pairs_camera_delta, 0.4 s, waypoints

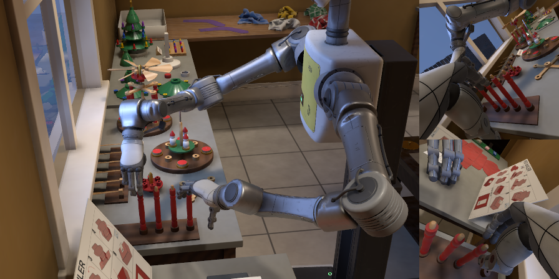R -216 147 1527, 2 88 47, -5 47 -88, 29, tips 15 28 134, 25 73 135, 7 73 135, -11 43 71. L -28 198 1434, -27 66 70, 61 68 -41, 104, tips 9 10 133, 25 -112 135, 6 -113 135, -11 -113 131. Base. Camera 1015, -2 -89 -47

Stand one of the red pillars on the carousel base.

R: position x=+2 y=+48 z=+25 rotation rx=-0.4 ry=+0.0 rz=+0.0 grip=+1 thumb thumb_x=+0 thumb_y=+0 thumb_z=+0 index index_x=+0 index_y=+1 index_z=+1 middle middle_x=+0 middle_y=+1 middle_z=-1 ring ring_x=+0 ring_y=+0 ring_z=+1 | L: position x=+0 y=+0 z=+0
